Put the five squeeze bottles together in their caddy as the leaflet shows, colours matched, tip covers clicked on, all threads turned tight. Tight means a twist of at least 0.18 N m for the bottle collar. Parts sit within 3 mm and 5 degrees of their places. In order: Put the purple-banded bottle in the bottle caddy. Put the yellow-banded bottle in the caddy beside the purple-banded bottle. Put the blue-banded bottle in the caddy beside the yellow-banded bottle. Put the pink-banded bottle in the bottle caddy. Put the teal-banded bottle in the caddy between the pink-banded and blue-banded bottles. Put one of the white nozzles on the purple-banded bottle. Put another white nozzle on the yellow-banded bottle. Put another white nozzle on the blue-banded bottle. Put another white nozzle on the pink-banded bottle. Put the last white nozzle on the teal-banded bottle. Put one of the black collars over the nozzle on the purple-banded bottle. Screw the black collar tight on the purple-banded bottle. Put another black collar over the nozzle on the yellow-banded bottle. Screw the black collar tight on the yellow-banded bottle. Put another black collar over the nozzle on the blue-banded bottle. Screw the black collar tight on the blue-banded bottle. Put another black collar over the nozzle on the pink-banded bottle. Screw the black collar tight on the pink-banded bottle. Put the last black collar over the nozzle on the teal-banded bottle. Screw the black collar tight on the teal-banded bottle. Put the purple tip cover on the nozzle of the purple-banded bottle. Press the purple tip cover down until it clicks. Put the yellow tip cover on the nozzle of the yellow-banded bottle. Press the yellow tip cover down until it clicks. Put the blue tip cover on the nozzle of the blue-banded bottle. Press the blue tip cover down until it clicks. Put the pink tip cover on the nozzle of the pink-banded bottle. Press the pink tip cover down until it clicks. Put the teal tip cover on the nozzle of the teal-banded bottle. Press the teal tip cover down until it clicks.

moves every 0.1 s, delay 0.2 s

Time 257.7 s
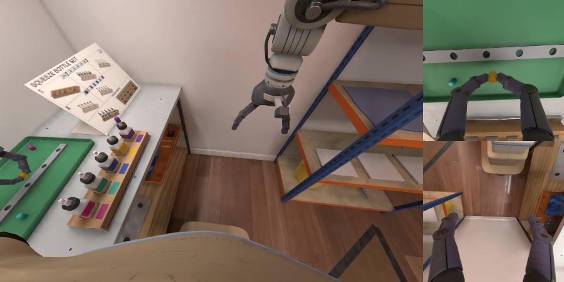C552 R536577323500600500401500511126t500426646i500574647e577501289 L337614304500600500506500600011t500513646i500486646e381512287

L557478521
L557478521e542477508
L557478521e540478503
L555478520500501499500
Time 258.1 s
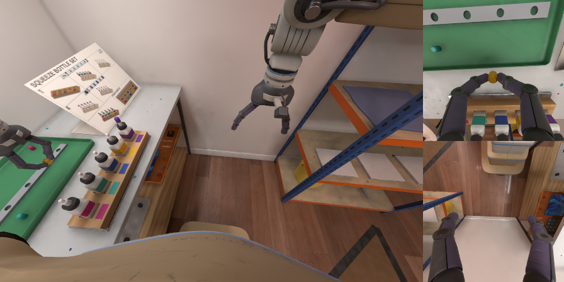C552 R535577323500600500401500511126t500426646i500574647e576501289 L363604314500600500506500600011t500513646i500486646e405497295

L555477521e545487502
L555477521e548493504
L552479519e547500505
L548481517e541502502
